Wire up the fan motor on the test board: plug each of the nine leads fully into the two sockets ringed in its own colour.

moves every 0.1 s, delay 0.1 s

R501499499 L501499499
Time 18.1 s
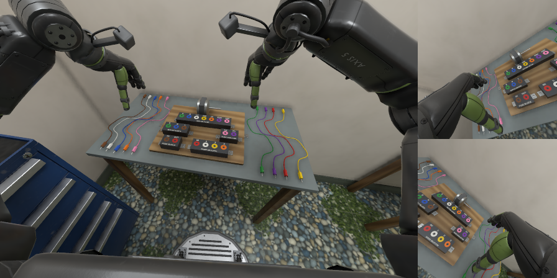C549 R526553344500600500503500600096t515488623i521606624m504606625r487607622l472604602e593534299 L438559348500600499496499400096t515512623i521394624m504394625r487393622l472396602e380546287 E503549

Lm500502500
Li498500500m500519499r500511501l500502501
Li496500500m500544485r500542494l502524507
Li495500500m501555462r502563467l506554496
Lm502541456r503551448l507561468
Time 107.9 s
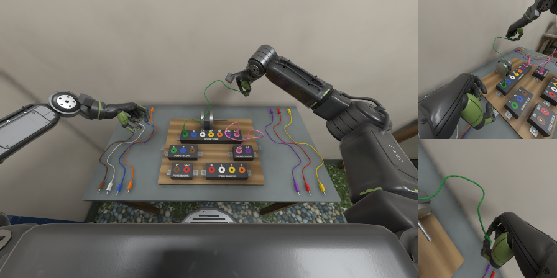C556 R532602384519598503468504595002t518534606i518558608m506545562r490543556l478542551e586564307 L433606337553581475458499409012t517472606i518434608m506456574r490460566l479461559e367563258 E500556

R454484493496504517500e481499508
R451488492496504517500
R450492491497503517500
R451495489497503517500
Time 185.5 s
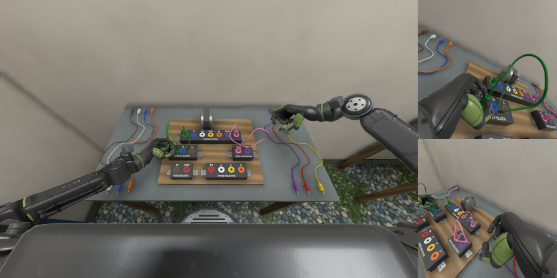C556 R561606337446581475458499591012t517528607i517566608m507543574r490540566l479539559e625570257 L460630327589541518524489404000t517464605i519444607m507455563r490457555l477458551e371584245 E500556

L499498503
hold
hold
hold
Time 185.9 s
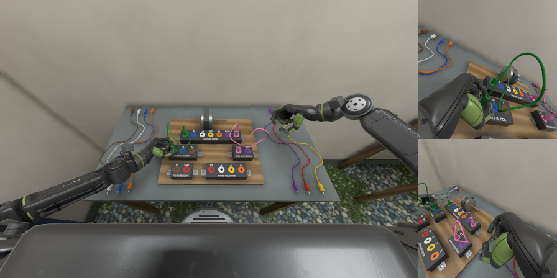C556 R561606337446581475458499591012t517528607i517566608m507543574r490540566l479539559e625570257 L460629327589541518524489404000t517465605i519444607m507455563r490457555l477458551e371583246 E500556

hold
L500498499
L501498496
L501499496
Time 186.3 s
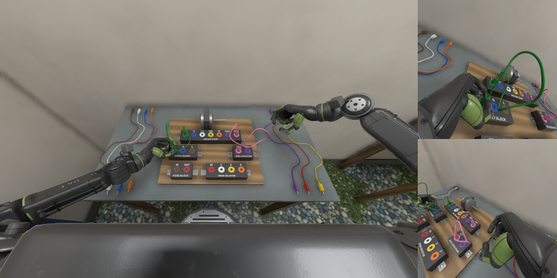C556 R561606337446581475458499591012t517528607i517566608m507543574r490540566l479539559e625570257 L460629327589541518525489404000t517464605i519444607m507455563r490457555l477458551e371583245 E500556

hold
hold
hold
Lt505479487i505521485
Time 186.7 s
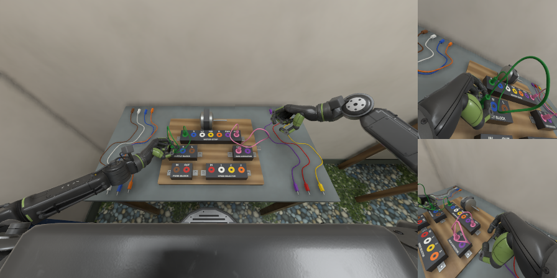C556 R561606337446581475458499591012t517528607i517566608m507543574r490540566l479539559e625570257 L460629326589541518524489404000t516464605i519444607m507455563r490457555l477458551e371584245 E500556

Lt502490495i502511494
Lt500501500i500501500
Lt500503500i500498500
Lt500505501i499496500
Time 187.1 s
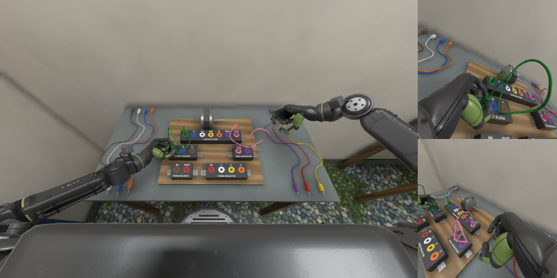C556 R561606337446581475458499591012t517528607i517566608m507543574r490540566l479539559e625570257 L460629326589541518524489404002t516465606i519443608m507455563r490457555l477458551e371584245 E500556

Lt501506500i499493499m500501504r500501502l500501501
Li499493499m500500506r500502506l501502505
Lt501500500i499497500m500500506r500502504l502503505
Lm500500506r500502506l501501504
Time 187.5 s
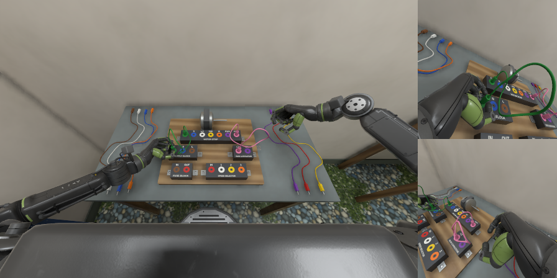C556 R561606337446581475458499591012t517528607i517566608m507543574r490540566l479539559e625570257 L460629326589541518524489404011t517472606i518436607m507456567r490458559l478460554e371584245 E500556

L499498499501500501500m500501505r500501505l500500503
L499498499501500502500r500501505l500500503
L500495500501501506500r500500502
L500492500501501511500m500500501r500500501
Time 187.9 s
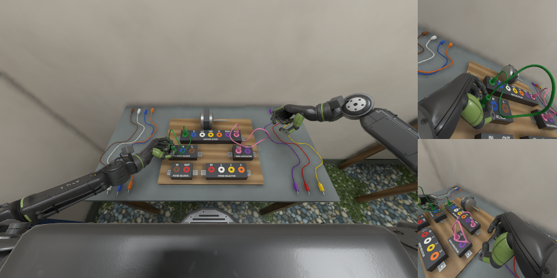C556 R561606337446581475458499591012t517528607i517566608m507543574r490540566l479539559e625570257 L460629326588543518524490404008t517470606i518436608m507457573r490460565l478460558e371583245 E500556

L499491500501501515500r500500501l501500501
L499491500502501517500
L499492500502500514500
L499494499501500510500
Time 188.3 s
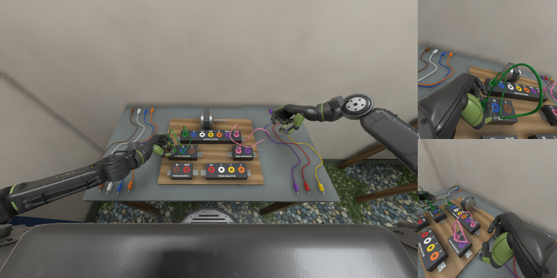C556 R561606337446581475458499591012t517528607i517566608m507543574r490540566l479539559e625570257 L459626326577561518525498403008t517470606i518436608m507457574r490460566l479461559e369576252 E500556

L499496499500500506500
hold
L500499499
hold
Lt500498500i500502500
Lt500495500i500505500
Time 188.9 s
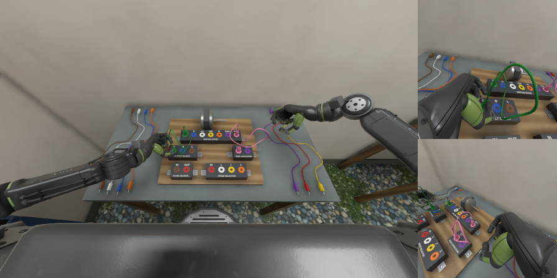C556 R561606337446581475458499591012t517528607i517566608m507543574r490540566l479539559e625570257 L459625326572567518525500403008t517470606i518436608m507457574r490460566l479461559e369574254 E500556

hold
L500499499i500505500
Li500505500
Lt500499500i500505500
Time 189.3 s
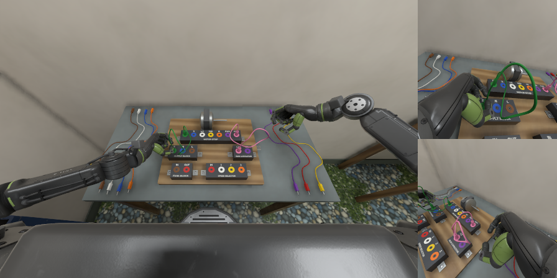C556 R561606337446581475458499591012t517528607i517566608m507543574r490540566l479539559e625570257 L459625326572567518525500403001t517465606i518442608m507457574r490460566l479461559e369574254 E500556

Lt500504500i500505500
Li501505499
Lt501496498i501504497r500500499
Lt501500500i500501500r501500500
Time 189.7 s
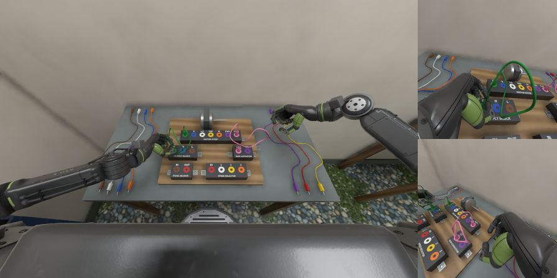C556 R561606337446581475458499591012t517528607i517566608m507543574r490540566l479539559e625570257 L459625326572567518525500403000t517467606i519448608m507457574r490460566l479461559e369574254 E500556

Lt500496501i500504500
Lt500502501i500503500
Li501504499r499500500
Lt501491496i502508495m500500499r499500499l500500499
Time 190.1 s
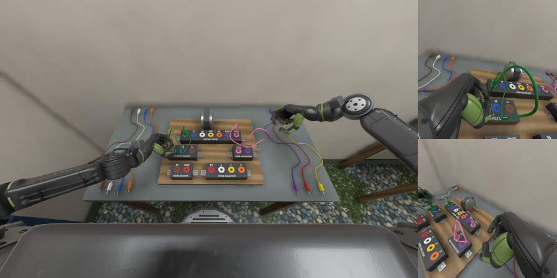C556 R561606337446581475458499591012t517528607i517566608m507543574r490540566l479539559e625570257 L459625326572567518525500403000t518466607i519449608m507457574r491460566l479461559e369574254 E500556

Lt502485492i503512491m500500497r500500497l500500497
Lt501486493r500500497
Lt501486493m500500497r500500497
Lm500500497r500500497l501499498
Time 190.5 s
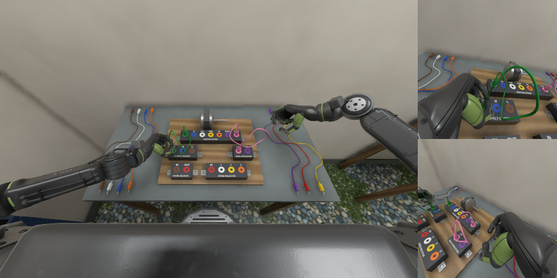C556 R561606337446581475458499591012t517528607i517566608m507543574r490540566l479539559e625570257 L459625326572567518525500403000t518465606i519450608m507457571r490460563l479461556e369574254 E500556

Lt501485492i503513491m500500497r500500497l501499498
Lm500500497r500500497l501499498
L500500499i503514490m500500497r500500497l500500498
L500502499t501484491m500500497l500500498
L499504499t502483491m500500497r500499498l500500498
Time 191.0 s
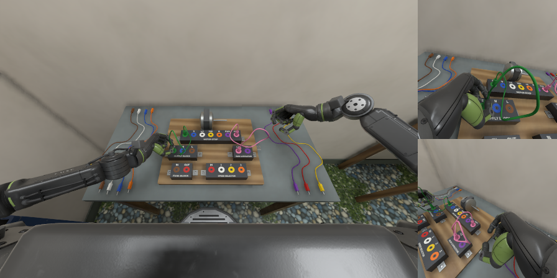C556 R561606337446581475458499591012t517528607i517566608m507543574r490540566l479539559e625570257 L459625326572567518525500403000t518464606i519450608m507457566r490460559l479460553e369574254 E500556

L499506499t502482490i504516488r500499498l500499498
L499508499t502479488i504518486m500499498
L499509499t503477486i505520484r499499499
L498511500t503475484i505522482
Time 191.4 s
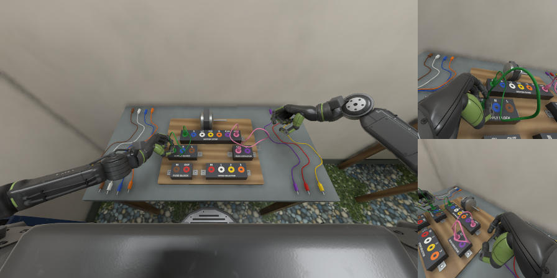C556 R561606337446581475458499591012t517528607i517566608m507543574r490540566l479539559e625570257 L459626327573566518524500403000t518464605i520450606m507456563r490459557l478459551e369575254 E500556

L498512500t503474484r500498499
L498513500
L498514500t503475485i505522483
L497516499
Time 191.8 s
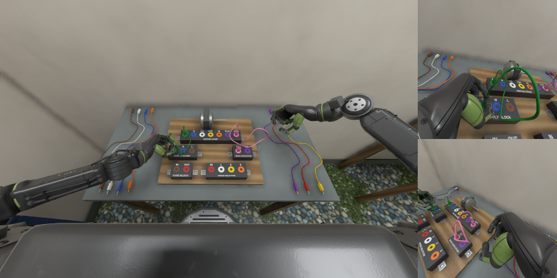C556 R561606337446581475458499591012t517528607i517566608m507543574r490540566l479539559e625570257 L459628327572567518524500403000t518463604i520450606m507456563r490457556l478459551e369576254 E500556

L498514499
L498516499
L498517499
L498500500499500500500i505522485
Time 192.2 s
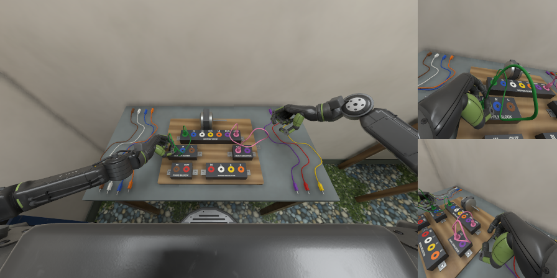C556 R561606337446581476458499591012t517528607i517566608m507543574r490540566l479539559e625570258 L459629327573566519524501403000t519463603i520450604m507456563r490457556l478459551e369577254 E500556

Lt503476487
Li505522483
Lt503475484
hold
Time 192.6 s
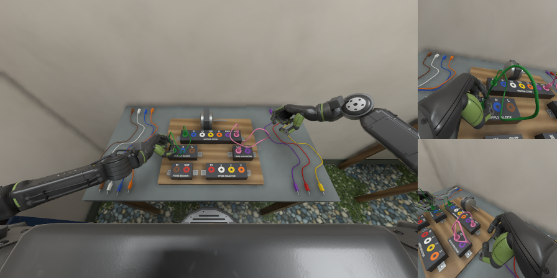C556 R561606337446581475458499591012t517528607i517566608m507543574r490540566l479539559e625570257 L459628327573566518524500403000t518463604i520450606m507456563r490457556l478459551e369576254 E500556

hold
hold
L499500500
hold
hold
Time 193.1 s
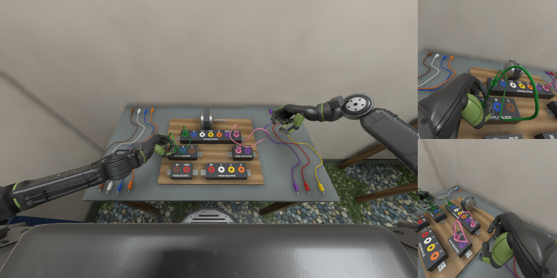C556 R561606337446581475458499591012t517528607i517566608m507543574r490540566l479539559e625570257 L459627327573566518524500403000t518463604i520450606m507456563r490457556l478459551e369576254 E500556

hold
L500499499
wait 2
L500500500i506523481
Lm500499500r499499500
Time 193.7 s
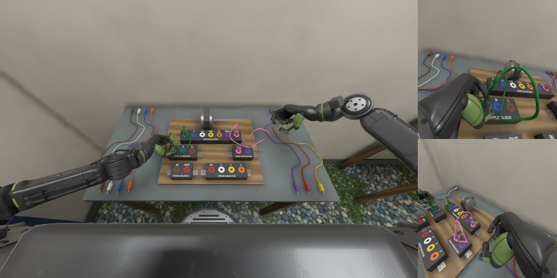C556 R561606337446581475458499591012t517528607i517566608m507543574r490540566l479539559e625570257 L459627327573566518524500403000t518463605i519450606m507456563r490457556l478459551e369576253 E500556

Lt503479487i505518485m500500501r499500501l500500501
Lt501492496i501504496m500500502r500501502
Lt500505501i499489501m499503507r500504506l501502504
Lt499509502i498485501m499501506r500502508l501502507
Lt500511503i498484502
Lt500507502i499492501m500500502
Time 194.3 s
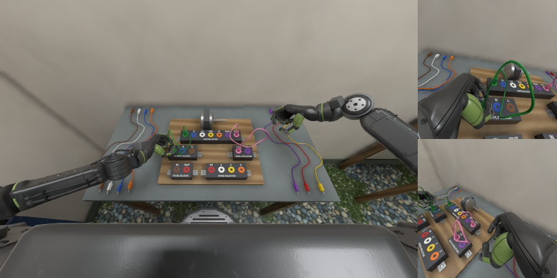C556 R561606337446581475458499591012t517528607i517566608m507543574r490540566l479539559e625570257 L459627327573566518524500403003t518467605i519441607m506457569r490460562l479460555e369576253 E500556

Lt500502500i500498500m500500505r500500502l500500502
Lt500499499i500501500
hold
Li500501500
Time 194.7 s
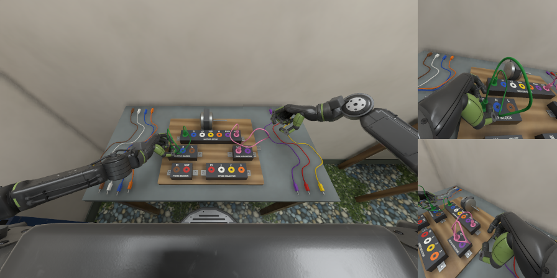C556 R561606337446581475458499591012t517528607i517566608m507543574r490540566l479539559e625570257 L459628327573566518524500403013t518473607i518433608m506457574r490460566l479461559e369576253 E500556

L499499498
hold
L496493497
L493485497
L489477501499498502500
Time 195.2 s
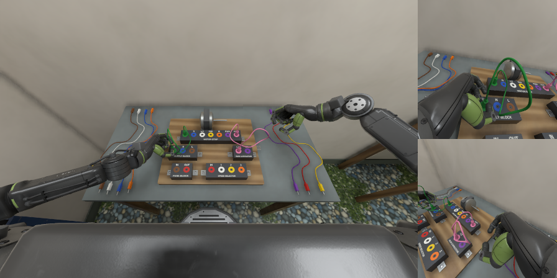C556 R561606337446581475458499591012t517528607i517566608m507543574r490540566l479539559e625570257 L458626326573566518524500403012t518472606i518434608m506457574r490460566l479461560e369575253 E500556

L485471506499497504500
L481470513498495507500
L478471519496491511500
L476475520494488514500
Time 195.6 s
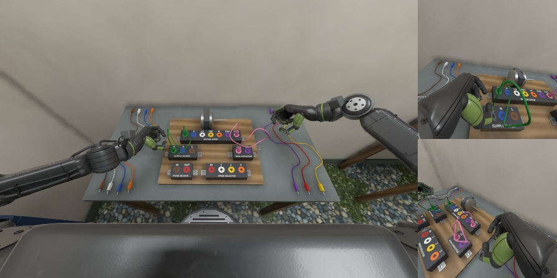C556 R561606337446581475458499591012t517528607i517566608m507543574r490540566l479539559e625570257 L452615329567571520529500404012t518472606i518434608m506457574r490460566l479461560e366566253 E500556

L475481518492486517500
L473487510490484519500
L471493501488483519500
L469497492487483519500
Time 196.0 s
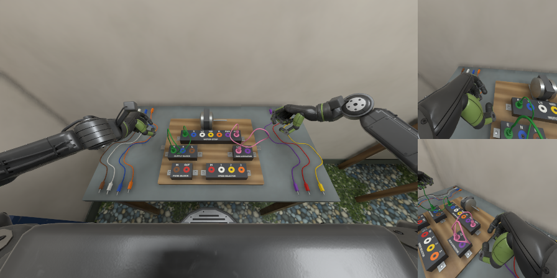C556 R561606337446581475458499591012t517528607i517566608m507543574r490540566l479539559e625570257 L440608337543587522548498412012t518472606i518434608m506457574r490460566l479461560e367564260 E500556

L468499484486483518500
L470501478485483517500e505497516
L472503473483483516500e506498516
L477507473484485513500e508504513
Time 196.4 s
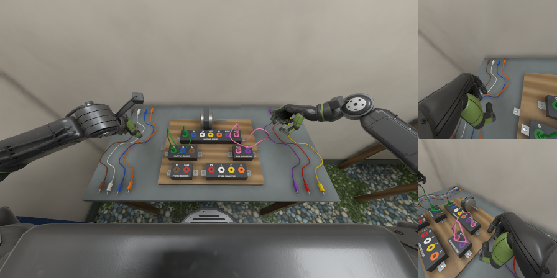C556 R561606337446581475458499591012t517528607i517566608m507543574r490540566l479539559e625570257 L425607330514599509569497428012t518472606i518434608m506457574r490460566l479461560e370564268 E500556

L485511475486487511500e506504512
L489513477488489509500e506491514
L492515477487489508500e505477518
L495519474486488508500e506474521
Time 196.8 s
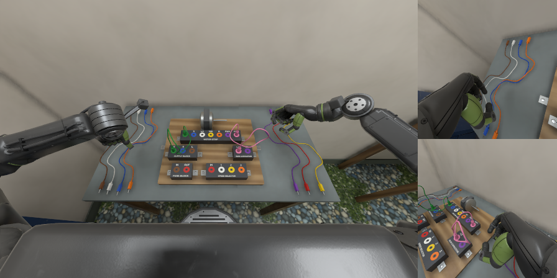C556 R561606337446581475458499591012t517528607i517566608m507543574r490540566l479539559e625570257 L417611318498599489583496444012t518472606i518434608m506457574r490460566l479461560e372563273 E500556

L497522472485487508500e510480523
L499527467482486507500e514490523
L501531463480486507500e515503521
L502533464481486506500e515505520
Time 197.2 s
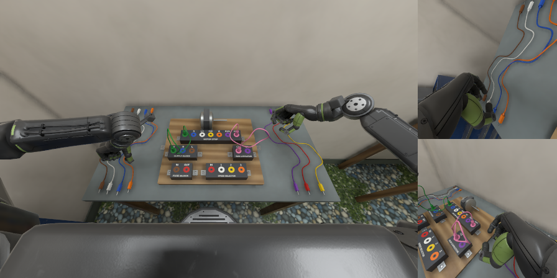C556 R561606337446581475458499591012t517528607i517566608m507543574r490540566l479539559e625570257 L416621305491593465592495462012t518472606i518434608m506457574r490460566l479461560e376555282 E500556

L502532470483488504500e515502519
L501527479487491502500e516501517
L500522487491494501500e512500513
L500515494495497500500
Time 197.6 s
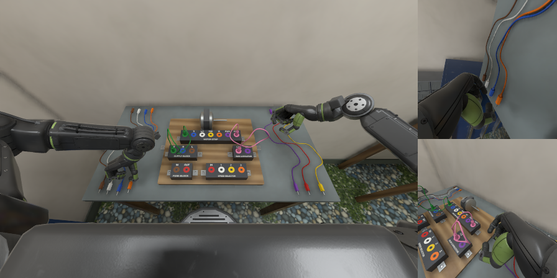C556 R561606337446581475458499591012t517528607i517566608m507543574r490540566l479539559e625570256 L417634291494581441598494481012t518472606i518434608m506457574r490460566l479461560e383556291 E500556

L500508498
L499504499500499500500
hold
hold
